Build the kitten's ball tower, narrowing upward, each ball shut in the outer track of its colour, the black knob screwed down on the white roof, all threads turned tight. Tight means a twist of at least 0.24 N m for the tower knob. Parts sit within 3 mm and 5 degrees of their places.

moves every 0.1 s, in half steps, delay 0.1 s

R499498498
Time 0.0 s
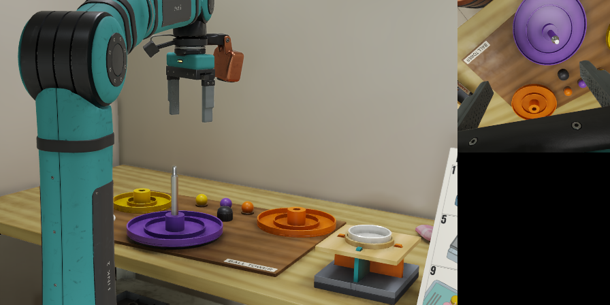C512 R481557617500600500439500579110

R503506507
R506518518
R515538543505494497500
R523560567510486492460
R529574587517476488460
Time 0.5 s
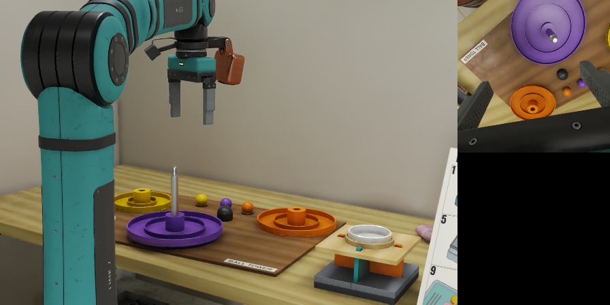C512 R482561621501600501438500578108

R534584601525470483460
R535584605527464482468
R535582605529462480500
R535580603530462478500
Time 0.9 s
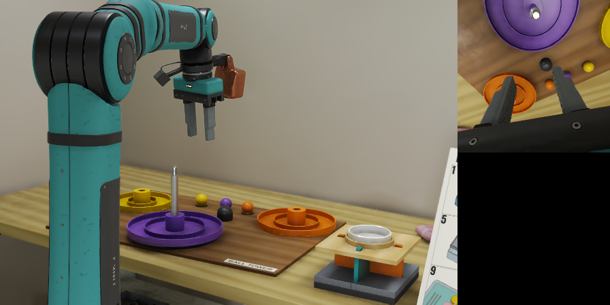C512 R487574636508599513426497567044

R533576602532462479500
R533578602532460479500
R533582604532460479500
R534588601529462480500
